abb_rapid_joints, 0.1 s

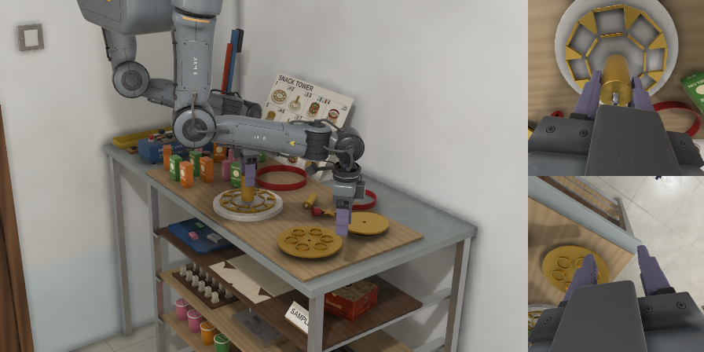R joints -9 -5 26 95 6 -85 15, 332 -398 158, 0 0 -100, -74 -67 0, 57. L joints -3 -10 -21 74 34 -72 150, 370 84 102, 0 0 -100, 31 95 0, 39. Torso joints 786. Base. Camera -731 -1584 935, 53 76 -38, 82 -57 1
T_ROB_R: MoveAbsJ [-8.6,-4.9,26.3,94.8,6.2,-84.8,14.7], vmax, fine, tool0;
T_ROB_R: g_MoveTo 56.9;
T_ROB_L: MoveAbsJ [-2.7,-9.8,-20.5,74.3,34.0,-71.9,149.9], vmax, fine, tool0;
T_ROB_L: g_MoveTo 39.3;
Set_torso [786.2];
Set_base [0.0,0.0,0.0];

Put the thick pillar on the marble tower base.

T_ROB_L: MoveAbsJ [-2.7,-10.0,-20.1,73.8,33.7,-71.4,149.8], vmax, fine, tool0;
T_ROB_L: g_MoveTo 33.5;
Set_base [0.0,0.1,0.0];
